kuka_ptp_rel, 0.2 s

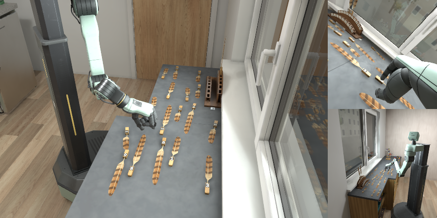R joints 101 27 96 44 -99 -52, 127 -582 840, 15 -8 -99, 84 -52 17, 16, tips 19 32 148, 20 81 150, 8 52 90, -13 48 80. Torso joints 526. Base. Camera -317 -1499 1643, 41 71 -57, 87 -50 1

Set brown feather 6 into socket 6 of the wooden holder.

PTP_REL {A1 3.62, A2 5.75, A3 -10.33, A4 -2.32, A5 -1.44, A6 1.86}
GRIP(16.6)
